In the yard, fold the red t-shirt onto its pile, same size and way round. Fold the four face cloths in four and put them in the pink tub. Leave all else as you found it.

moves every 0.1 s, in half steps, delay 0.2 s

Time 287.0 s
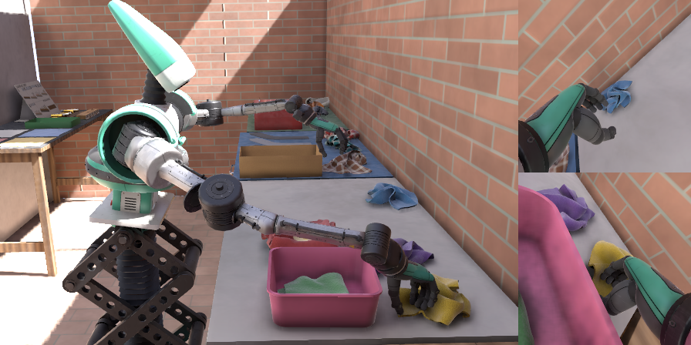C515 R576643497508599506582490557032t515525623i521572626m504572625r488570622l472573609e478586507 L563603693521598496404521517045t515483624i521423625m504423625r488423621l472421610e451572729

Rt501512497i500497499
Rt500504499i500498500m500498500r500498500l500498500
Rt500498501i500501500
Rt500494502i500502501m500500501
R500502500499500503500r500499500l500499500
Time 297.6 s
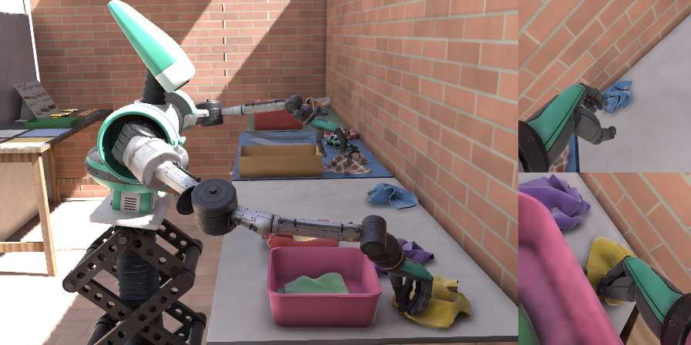C515 R575643497503600501588497548000t514541626i521551626m504549626r488547622l472549610e474587503 L562602693521598496404521517045t515483624i521423625m504423625r488423621l472421610e451572729

hold
hold
R500504500
hold
hold
hold
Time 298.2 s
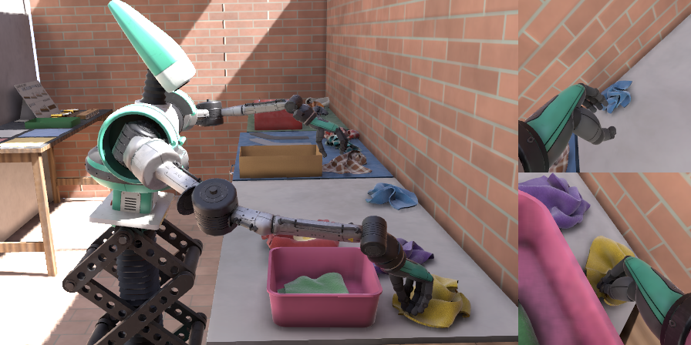C515 R576644497503600501588497548000t514548624i522550626m505548626r488547622l472549610e474587504 L563602693521598496404521517045t515483624i521423625m504423625r488423621l472421610e451572729

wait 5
R500498500
R501490502
R501482502
R501474502e497486490
R500472500
R500470500
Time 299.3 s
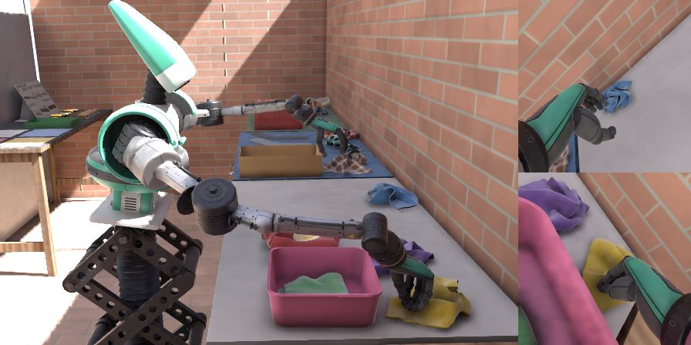C515 R576641497503600501588497548000t514548624i522550626m505548626r488547622l472549610e474587503 L563603693521598496404521517045t515483624i521423625m504423625r488423621l472421610e451572729

R501472502t501496501i499499500m499502500r500504500l500502500
R503472501t501495501i499500500l500504500
R503478501t501496500m499502499
R500486500
Rt501503498i499496498m500500499
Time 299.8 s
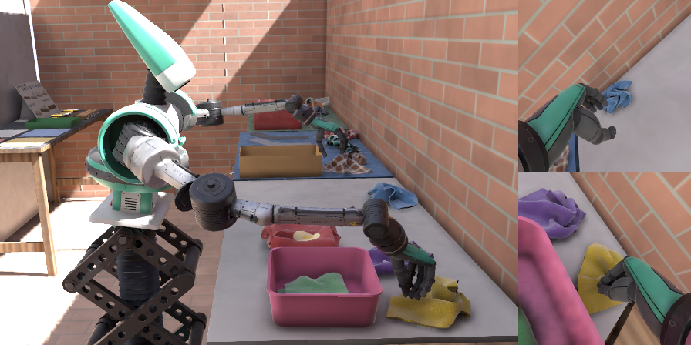C515 R576634497503600501588497548000t514545625i521552626m504550626r488550622l472551609e474583501 L563602693521598496404521517045t515483624i521423625m504423625r488423621l472421610e451572729

Rt501506498i500495498m500499500
R500498500t501503499i500497499m500500501
Rt501502499i500498499
Rt501501499m500501500
R500502500t501500500i500499500m499502500r500501500l500501500
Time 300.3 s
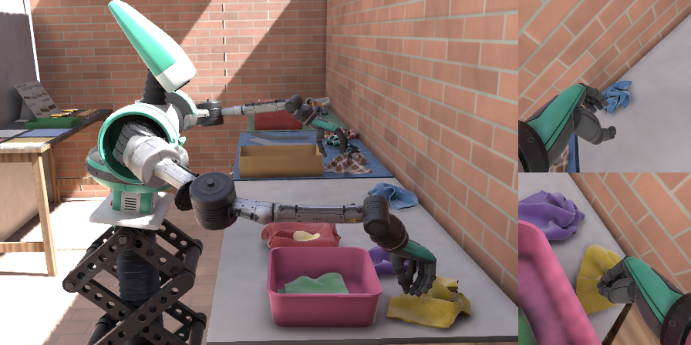C515 R576633497503600501588497548000t514545624i522552626m504550625r488551622l472553610e474583501 L563603693521598496404521517045t515483624i521423625m504423625r488423621l472421610e451572729

R496504497t500492501i501506501m499509501r499507500l499507501
R494508496t500481501i501515502m499515502r499518501l498515501
R493512495500498500500t500477500i501519500m500522501r500520500l500520500
R494514496i499519499m501516499l501515499
R494516496501498497500i499508498r501507499l501509499
R494516496501498497500t501497500i499505498l501503499
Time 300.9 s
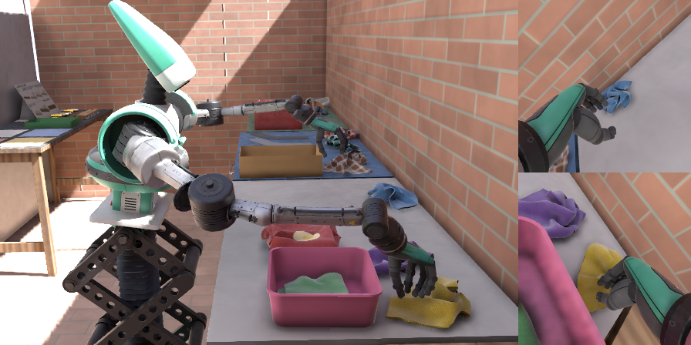C515 R575634497503600501588497548021t514528625i523563629m503565627r487567623l471567611e473584501 L563602693521598496404521517045t515483624i521423625m504423625r488423621l472421610e451572729

R494518496
R496518497t501500500
R497518499
R497514499500498500500
R497510499
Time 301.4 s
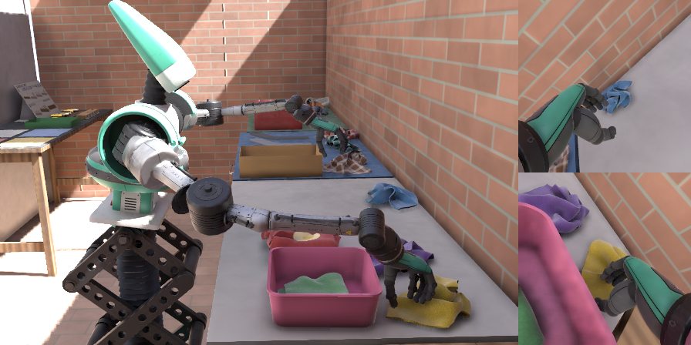C515 R574639496504600502587496549039t515520624i521574625m504574625r488573622l473575609e472586500 L563602693521598496404521517045t515483624i521423625m504423625r488423621l472421610e451572729

R500508500
R500504500
hold
hold
R500502500
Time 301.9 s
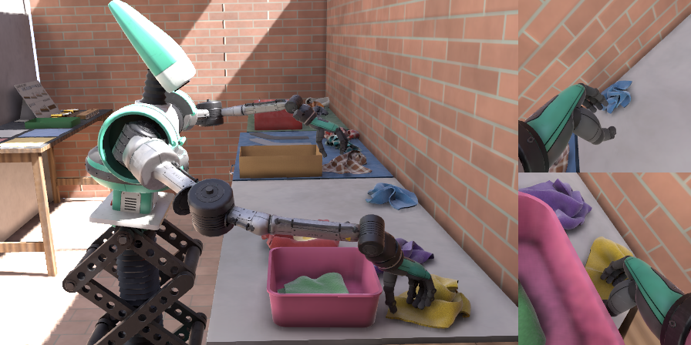C515 R574642496504600502586496550039t515520624i521574625m504574625r488574622l473575609e473587501 L563603693521598496404521517045t515483624i521423625m504423625r488423621l472421610e451572729

R500506500
R500508500
R500508500
hold
hold
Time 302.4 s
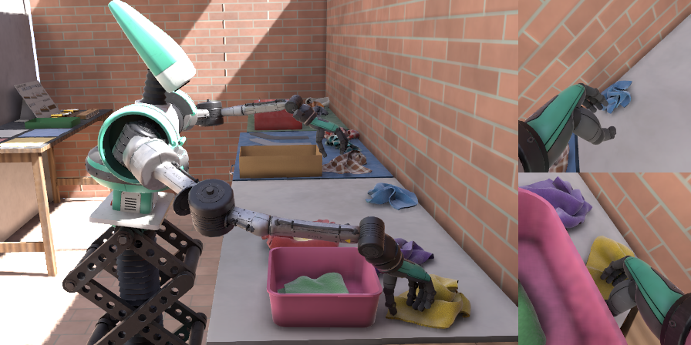C515 R574643495504600502587496550039t515520624i521574625m504574625r488574622l473575609e473587502 L563603693521598496404521517045t515483624i521423625m504423625r488423621l472421610e451572729

hold
R500502500t500500501
R500502500499500503500
Rt500501501
hold
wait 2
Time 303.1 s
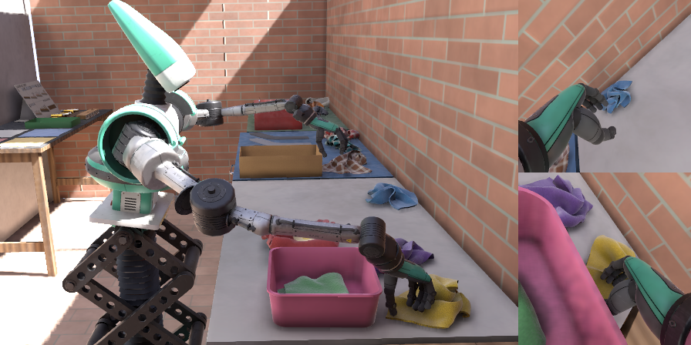C515 R574643496503600501587497550039t515520625i521574625m504574625r488574622l473575609e474587502 L563602693521598496404521517045t515483624i521423625m504423625r488423621l472421610e451572729

Rt500507499i500495500m500495500r500495500l500495500
hold
Ri500495500m500495500r500495500l500495500
Rt500504500i500495500m500495500r500495500l500495500
Rt500503500i500495500m500495500
Rt501500500i500499500m500499500r500495500l500496500
Rt501514496i499493498m500496499r500495500l500495500
